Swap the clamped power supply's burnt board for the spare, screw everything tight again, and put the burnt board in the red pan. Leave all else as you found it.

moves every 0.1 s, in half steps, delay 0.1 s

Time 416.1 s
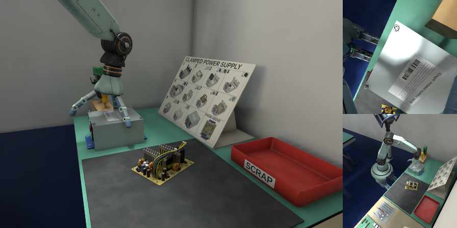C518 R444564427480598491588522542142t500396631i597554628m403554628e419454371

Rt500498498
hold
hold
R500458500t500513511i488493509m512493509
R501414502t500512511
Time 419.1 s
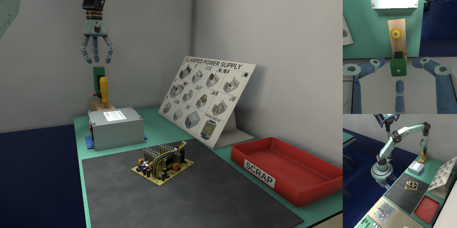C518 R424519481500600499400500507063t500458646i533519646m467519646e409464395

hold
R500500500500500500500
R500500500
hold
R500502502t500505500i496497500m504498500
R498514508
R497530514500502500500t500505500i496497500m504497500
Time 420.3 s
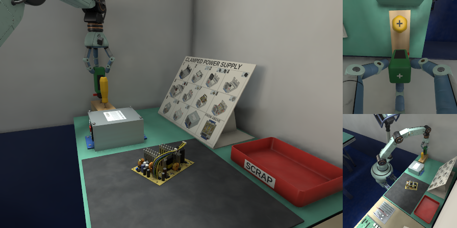C518 R423532485500600500400500504048t500467646i527516645m473515645e409467399

R500560498t500498500i503502501
R500552500i501500500
R500544500
R500524500
hold
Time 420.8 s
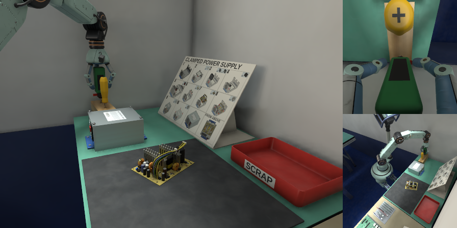C518 R423547485500600500400500504058t500463646i532518647m468519646e410469401

hold
R500500498t500505500i496498500m504498500
R500500498
Rt500505500i496498500m504498500
R500498500t500505500i496498500m504497500
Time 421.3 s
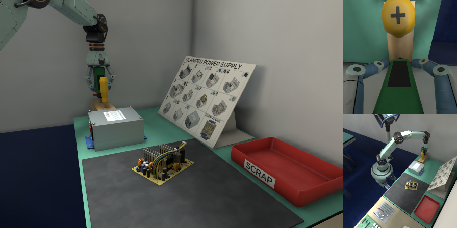C518 R423548484500600500400500504050t500467646i529517647m471517646e410468400

Rt500505500i496497500m504497500
Rt500499500i500499500
Rt500501500i499498500m501500500
Rt500513495i484490493m514492494
Rt500526489i470483484m527485485
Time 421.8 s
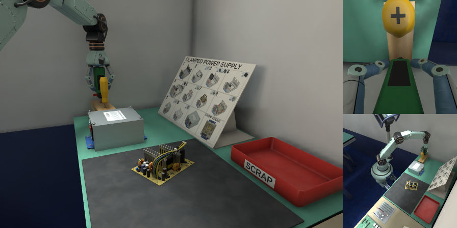C518 R423547484500600500400500504047t500468647i528516647m474515647e410468400

Rt500533483i462478474m535479476
Rt500531485i463478476
Ri464477476m533481478
Rt500529485
Ri465476476
R498496500m534482478
R498494500
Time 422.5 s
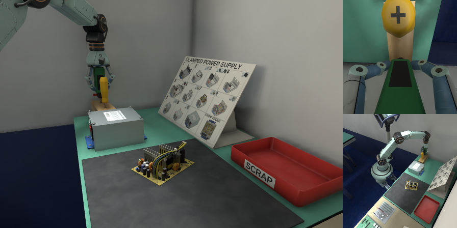C518 R423548484500600500400500504041t500472646i525517646m476513645e410468400

hold
hold
hold
R500476498
R500450498i466475476
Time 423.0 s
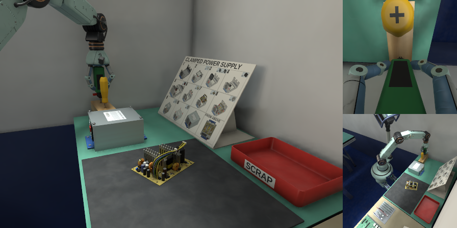C518 R423547484500600500400500504041t500472646i525517646m477514645e410468400

R500432500
R500422500
R507416497
R518418494
R545444484
